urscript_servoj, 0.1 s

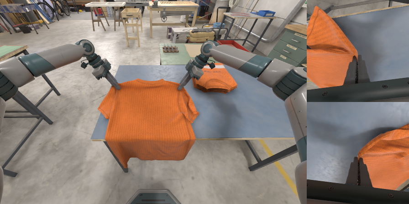R joints 86 37 -85 80 105 -76 -50, 705 -163 888, 0 42 -91, -100 -1 0, 3. L joints 89 42 -90 79 110 -74 -56, 706 220 891, 1 -42 -91, 100 1 0, 3. Torso joints 620. Base. Head 0 46. Camera 136 0 1346, 69 0 -72, 0 -100 0
servoj([1.5035, 0.6526, -1.4788, 1.3908, 1.8396, -1.3196, -0.8779]) # right
rq_move(250) # right
servoj([1.5586, 0.7355, -1.5686, 1.3750, 1.9135, -1.2996, -0.9738]) # left
rq_move(250) # left
set_torso([0.620])
set_base([0.000, 0.000, 0.0000])
set_head([0.0003, 0.7987])

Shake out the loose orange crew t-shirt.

servoj([1.5013, 0.6452, -1.4789, 1.3743, 1.8413, -1.3219, -0.8870]) # right
rq_move(248) # right
servoj([1.5555, 0.7283, -1.5689, 1.3592, 1.9153, -1.3025, -0.9829]) # left
rq_move(255) # left
set_base([0.014, 0.000, 0.0000])
set_head([0.0003, 0.7963])
